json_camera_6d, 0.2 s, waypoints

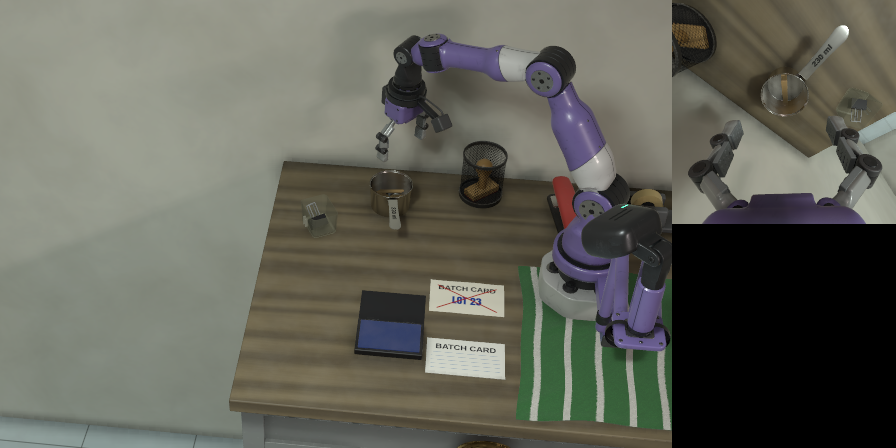R 116 -135 1991, -3 72 69, -73 46 -50, 82. Camera 1358, 1 -75 -66
{"arm": {"position": [0.116, -0.135, 1.991], "rotation": [0.679, 0.522, -0.516, -0.733, 0.456, -0.504], "gripper": 0.082}}

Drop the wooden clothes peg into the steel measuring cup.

{"done": true}
